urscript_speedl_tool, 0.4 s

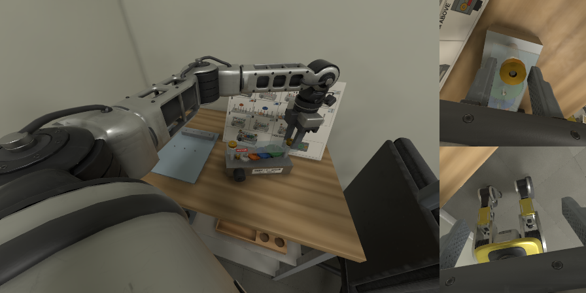R 254 133 30, 0 100 0, 71 0 -71, 110. L 244 326 380, 0 100 0, 9 0 -100, 38. Base. Head 45 43. Camera 457, 0 68 73, 100 0 0

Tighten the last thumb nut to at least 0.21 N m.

speedl(in_tool([0.000, 0.000, 0.000, 0.00, 0.00, 0.00]), a=5) # right
rq_move(0) # right
speedl(in_tool([0.000, -0.001, -0.001, -0.01, 0.00, -2.00]), a=5) # left
rq_move(167) # left
set_base([0.000, 0.000, 0.000])
set_head([0.00, 0.00])
